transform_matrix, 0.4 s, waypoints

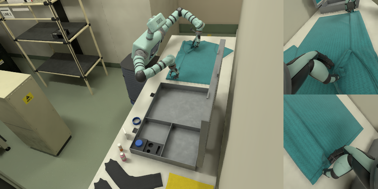R 435 -201 34, -47 -7 -88, 84 27 -47, 27, tips 12 20 104, 18 59 105, 4 59 105. L 441 304 47, -50 -8 -86, -68 65 33, 27, tips 13 -20 105, 18 -59 105, 3 -59 105. Base. Camera 1085 -1440 1173, -47 56 -68, 85 51 -17
right matrix: -0.270 0.839 -0.473 0.435 0.961 0.268 -0.072 -0.201 0.066 -0.474 -0.878 0.034; gripper: 0.027; thumb: 0.012 0.020 0.104; index: 0.018 0.059 0.105; middle: 0.004 0.059 0.105
left matrix: -0.532 -0.685 -0.498 0.441 -0.758 0.648 -0.081 0.304 0.378 0.334 -0.863 0.047; gripper: 0.027; thumb: 0.013 -0.020 0.105; index: 0.018 -0.059 0.105; middle: 0.003 -0.059 0.105
base: 0.000 0.000 0.000

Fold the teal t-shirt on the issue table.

right matrix: -0.270 0.843 -0.465 0.437 0.961 0.268 -0.071 -0.202 0.065 -0.466 -0.882 0.036; gripper: 0.035; thumb: 0.013 0.015 0.104; index: 0.018 0.063 0.105; middle: 0.004 0.063 0.105
left matrix: -0.536 -0.688 -0.489 0.443 -0.758 0.647 -0.080 0.305 0.371 0.327 -0.869 0.049; gripper: 0.036; thumb: 0.013 -0.015 0.105; index: 0.018 -0.063 0.105; middle: 0.003 -0.064 0.105
base: 0.001 0.000 0.000
